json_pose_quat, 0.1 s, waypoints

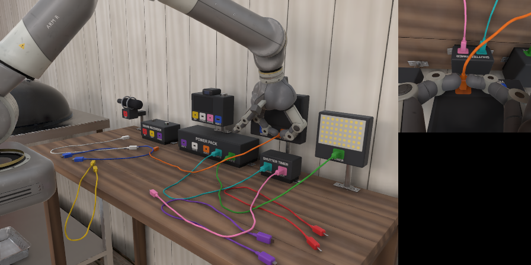R 679 -326 148, 36 4 -93, -1 100 3, 6, tips 0 -18 157, 30 124 158, 0 12 160, -30 126 155. Base. Camera -115 -783 392, 70 67 -25, 69 -72 0
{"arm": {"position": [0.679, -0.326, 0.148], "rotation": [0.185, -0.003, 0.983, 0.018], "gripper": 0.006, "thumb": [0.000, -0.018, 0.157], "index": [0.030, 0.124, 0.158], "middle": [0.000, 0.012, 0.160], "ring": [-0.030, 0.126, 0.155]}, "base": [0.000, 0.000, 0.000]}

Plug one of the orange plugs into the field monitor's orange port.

{"arm": {"position": [0.687, -0.324, 0.146], "rotation": [0.186, -0.003, 0.982, 0.017], "gripper": 0.000, "thumb": [0.000, -0.006, 0.151], "index": [0.030, 0.126, 0.156], "middle": [0.000, -0.008, 0.148]}, "base": [0.000, 0.000, 0.001]}
